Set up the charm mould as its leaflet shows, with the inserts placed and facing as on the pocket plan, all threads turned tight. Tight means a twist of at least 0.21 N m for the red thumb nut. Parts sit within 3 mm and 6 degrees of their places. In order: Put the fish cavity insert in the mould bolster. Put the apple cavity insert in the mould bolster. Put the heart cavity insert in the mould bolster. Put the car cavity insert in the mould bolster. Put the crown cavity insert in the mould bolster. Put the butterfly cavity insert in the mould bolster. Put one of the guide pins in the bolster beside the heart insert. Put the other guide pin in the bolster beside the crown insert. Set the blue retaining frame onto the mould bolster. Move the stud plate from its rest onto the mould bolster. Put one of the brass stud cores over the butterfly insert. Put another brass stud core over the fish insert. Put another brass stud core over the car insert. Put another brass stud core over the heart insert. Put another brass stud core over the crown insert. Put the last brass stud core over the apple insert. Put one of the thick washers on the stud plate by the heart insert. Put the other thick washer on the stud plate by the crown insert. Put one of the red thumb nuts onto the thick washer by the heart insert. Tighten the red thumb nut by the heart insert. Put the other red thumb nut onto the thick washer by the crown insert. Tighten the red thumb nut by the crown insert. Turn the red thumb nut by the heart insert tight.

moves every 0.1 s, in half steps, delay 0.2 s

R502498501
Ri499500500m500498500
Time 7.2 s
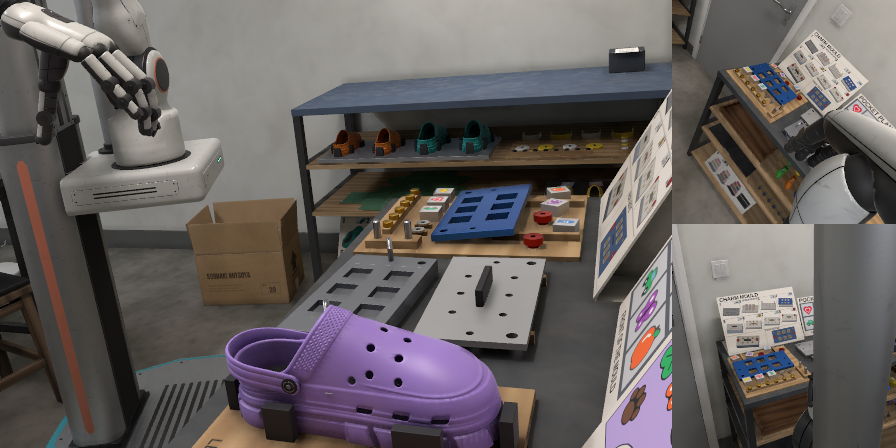C519 R407543520500600501600500500136t521485675i530648677m506649678r482650673l460647646e389450613

Ri497500500m500473498r500485502l500497502
R500500503i494500500m501437479r501441491l502469509
Ri493500499m502422446r502416458l509424494
Rm503443439r503428424l511413455
Rm502476455r501466433l506444432
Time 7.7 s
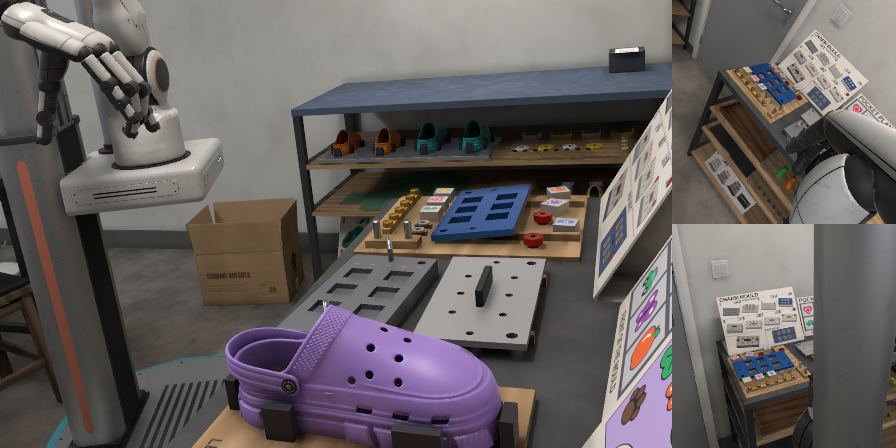C519 R407543520500600501600500500111t521484675i524647677m507586656r483590662l463611655e389450613

Rm501495482r501493464l502483451
Rm500498491r501500491l501500480
Ri499501500m500500494r501501497l501501493
R511498499500502500500t500506501i499496500l501502494
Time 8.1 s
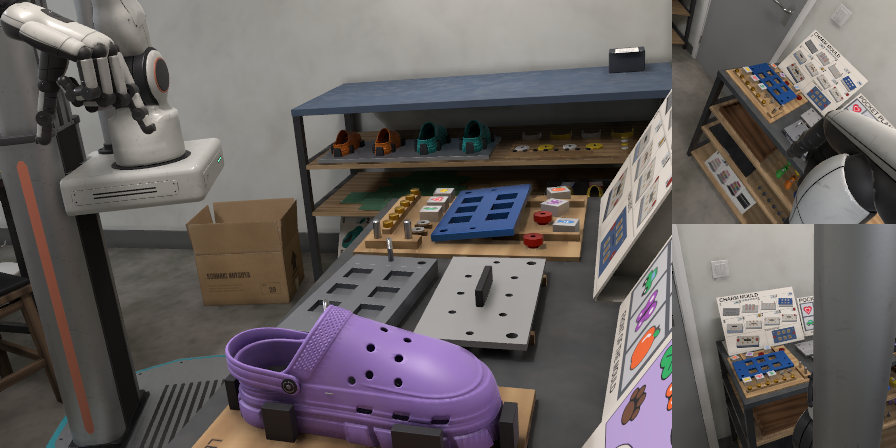C519 R407543520501600501600499500097t521484675i522643678m509562611r485556596l469554591e389450613

R525494492500508500500t500511501i500490500
R547490484500514500500t500513501i500488500l500501499
R567488474497520500500t500513500i500489500
R586486466497526500500t500513500i500488500
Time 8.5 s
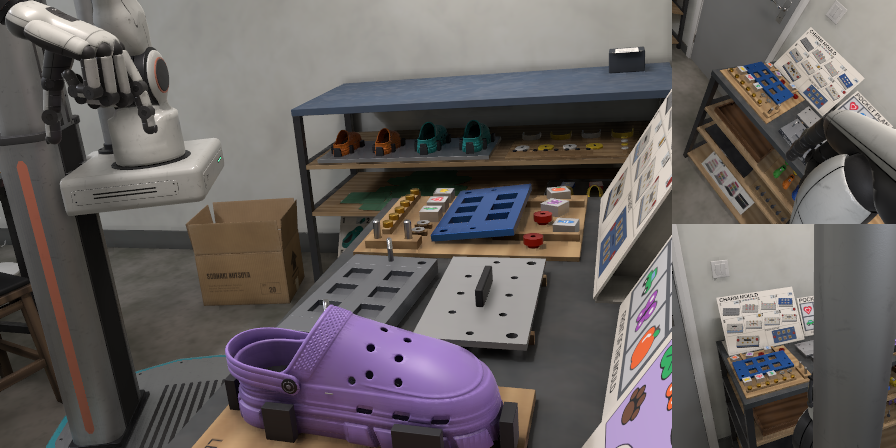C519 R411542519500600501600500496085t522493676i521635678m509562606r486557594l470556584e389450613

R597482462498530499500t500513500i500488500
R604480460497532497500t500513500i500489500
R604480460496532499500t500512500i500488500
R603480462496532499500t500511500i500488500
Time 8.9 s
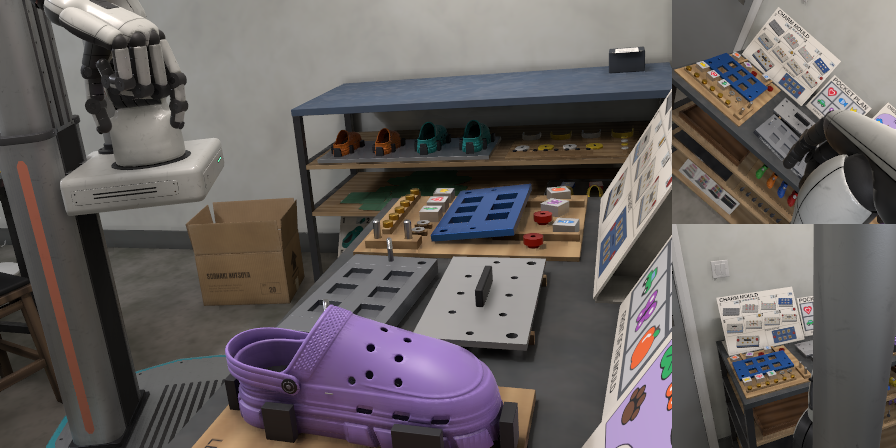C519 R429539511500600503597501476061t522509677i521620678m509562606r486557594l469556585e393450613

R605480461495534496500t500510500i500488500
R604480460494534498500t500510500i500488500
R602482459494532498500t500509500i500495500
R607480460495532496500t500510500i500494500
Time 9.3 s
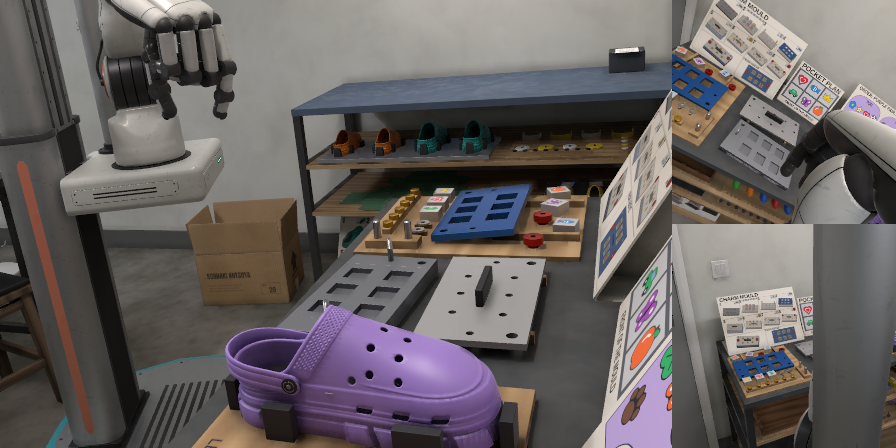C519 R451536502499600503588502453040t522522677i522606678m509562606r486557594l469556585e397451611

R604480460495532496500t500501500i500495499
R597480462494530498500t500510498i501484497m500500497r500500497l501500497
R589484466494528498500t500503500i500498500m500500499r500499500l501500500
R573486474494522498500t500507499i500496499r500500499l501500500
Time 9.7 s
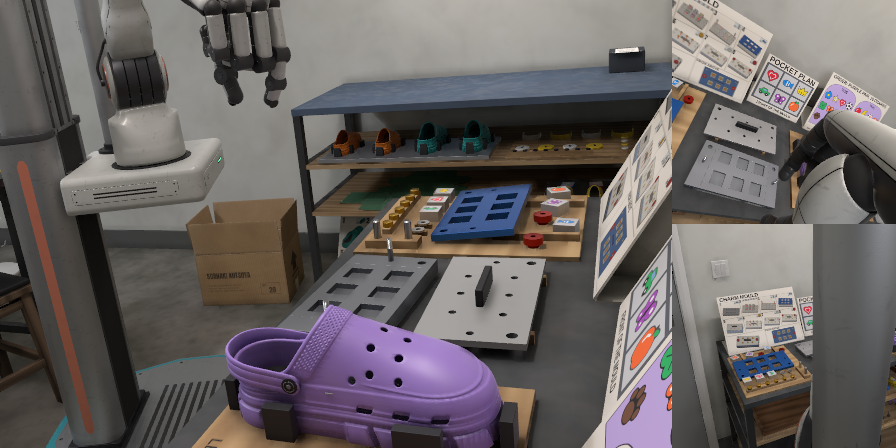C519 R473532492499600502574502433028t522531677i522599678m509562606r486557594l469556585e405454605

R552488483496516499500t501515497i501488497m500500497r500501497l500500498
R530492491497510497500t500500501i500501500m500500501r500500501l500500501
Rt500496502i499507502m500500502
Rt499491502r500500503
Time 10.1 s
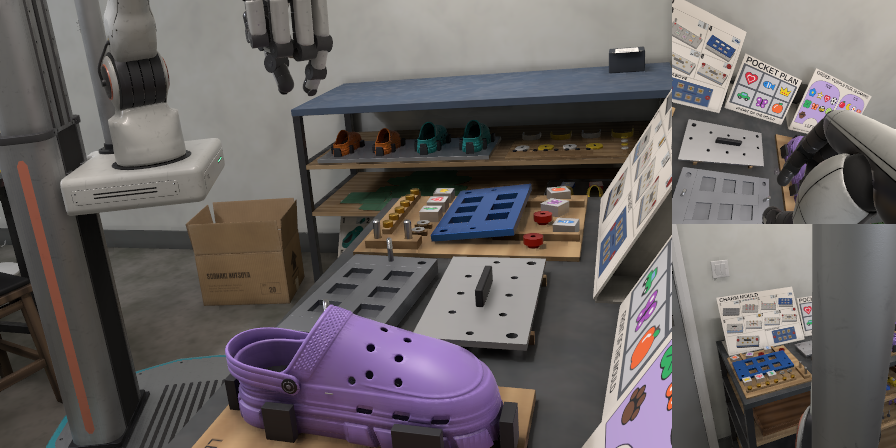C519 R487530486499600501563501423010t522543674i523587675m509562602r486558591l470556583e412458599

R499496502r500500501
hold
Rt500499500
hold
hold
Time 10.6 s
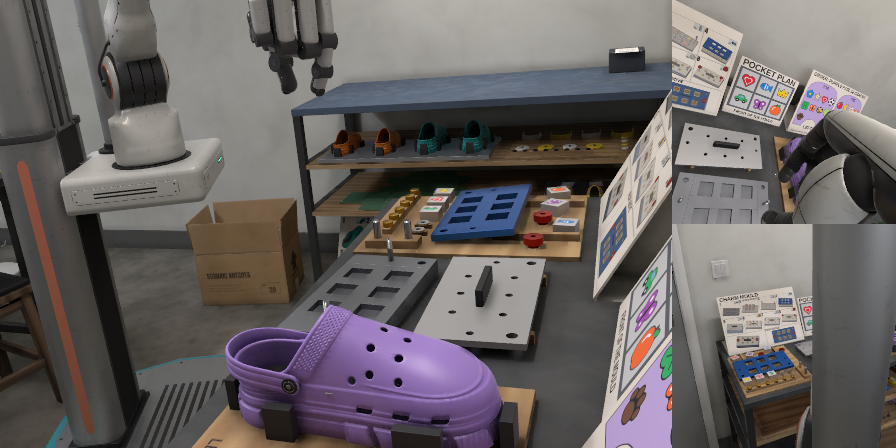C519 R488530486500600500563500422023t521535676i522597678m509562606r486557594l470556585e413458599

R496496505
hold
hold
hold
hold
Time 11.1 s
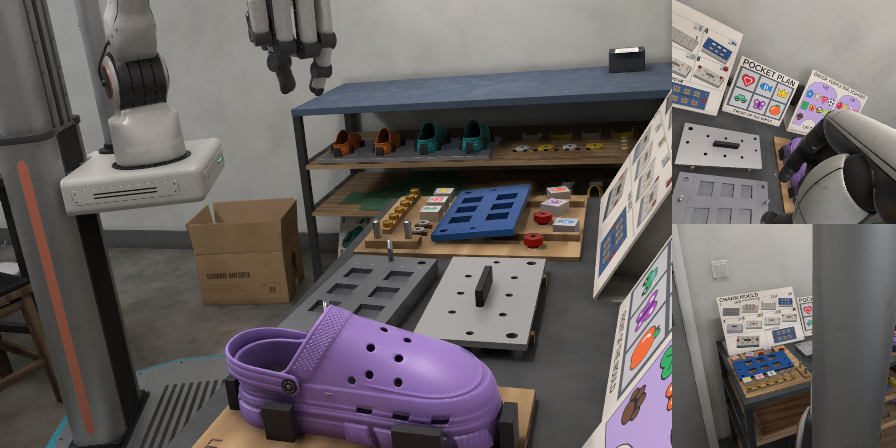C519 R487530486500600500563500422024t521535677i522597678m509562606r486557594l470556585e412457599

hold
Re500508500
R500496503e500514500
Re500520500
Re499522502
Re500526500
Re500530500
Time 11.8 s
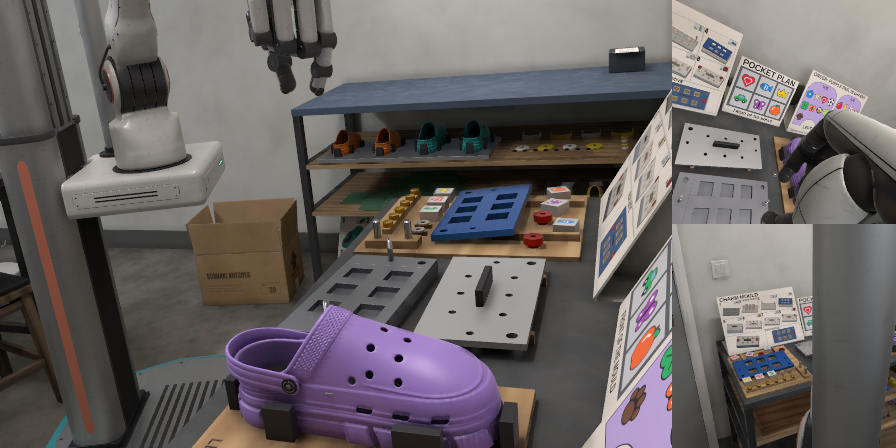C519 R488530486500600500563500422024t521535677i522597678m509562606r486557594l470556585e412460599

Re500536500
R497496503e501540498
Re501542498
Re503544497
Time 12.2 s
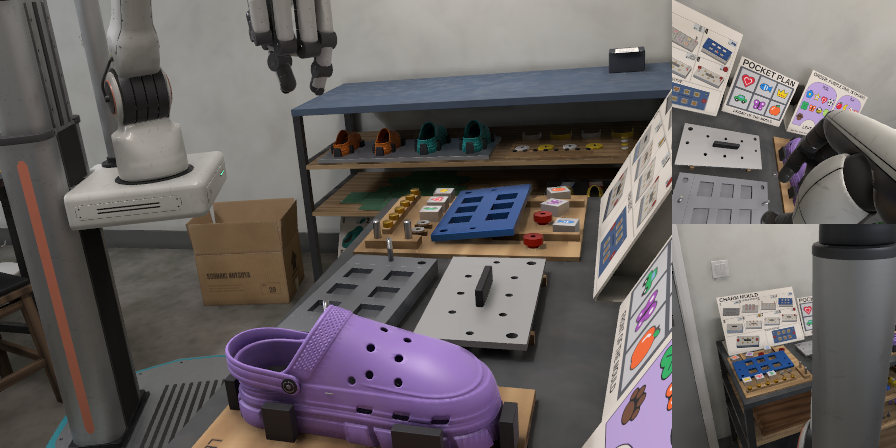C519 R488530486500600500563500422024t521535677i522597678m509562606r486557594l470556585e412466599

Re504544495
Re505546494
Re505546494
Re506546492
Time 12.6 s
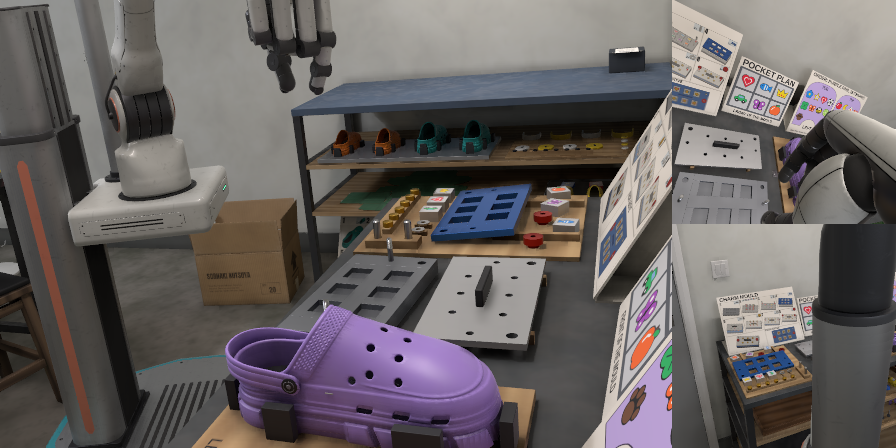C519 R487529486500600500563500422024t521535677i522597678m509562606r486557594l470556585e413476599

Re505546491
Re506548489
Re507550488
Re507548488
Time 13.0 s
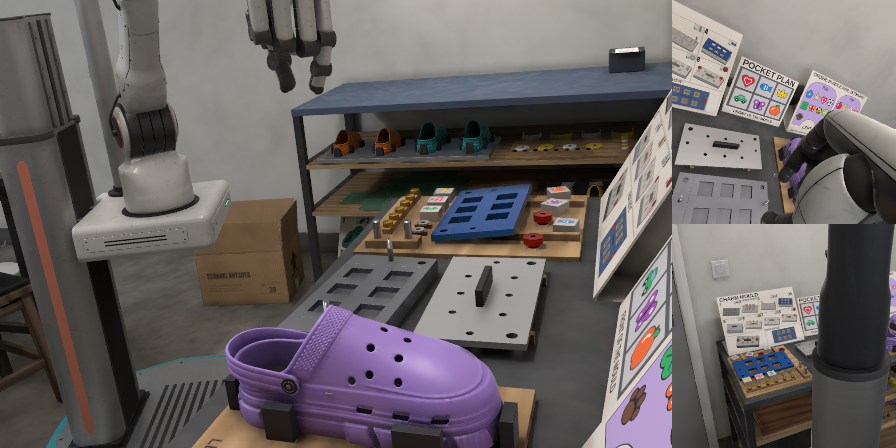C519 R487529486500600500563500422024t521535677i522597678m509562606r486557594l470556585e413486598

R497498503e506542489
R499500504e506536489
Re506532489
Re505526491
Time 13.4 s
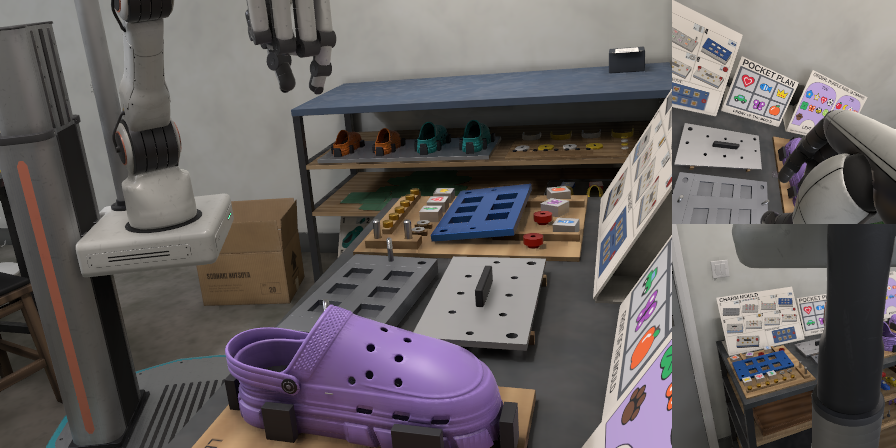C519 R487529486500600500563500422024t521535677i522597678m509562606r486557594l470556585e415498595

hold
R499500502e504512495
hold
hold
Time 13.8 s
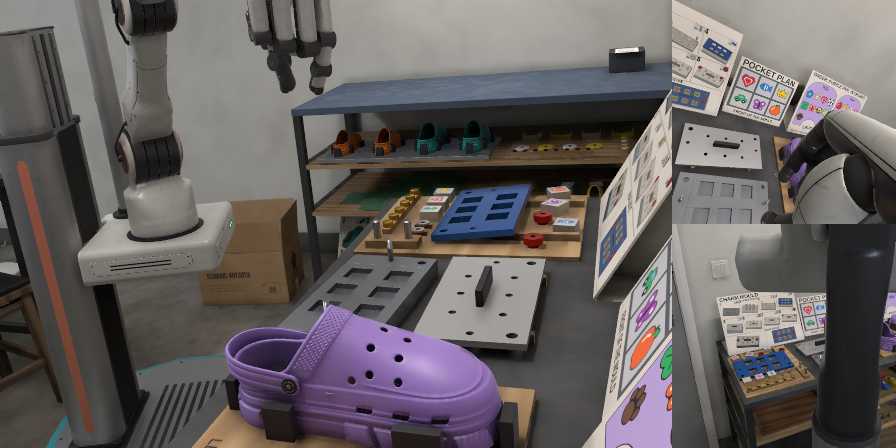C519 R488529486500600500563500422024t521535677i522597678m509562606r486557594l470556585e415501594

hold
hold
R499498504
R498498506 B500499500
